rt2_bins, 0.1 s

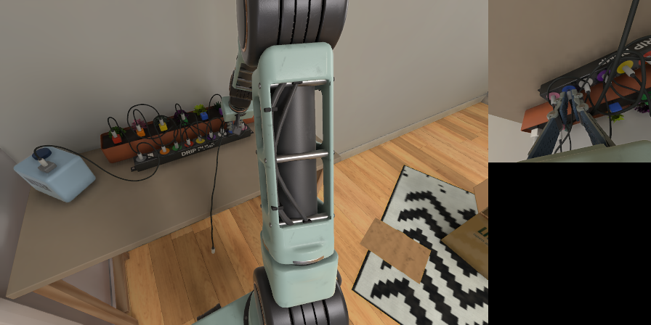R 626 -159 853, 54 -10 -83, 19 98 0, 11. Base. Camera -8 100 1348, 63 -30 -71, -43 -90 0

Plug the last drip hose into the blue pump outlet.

0 128 128 128 128 128 128 255 128 128 128
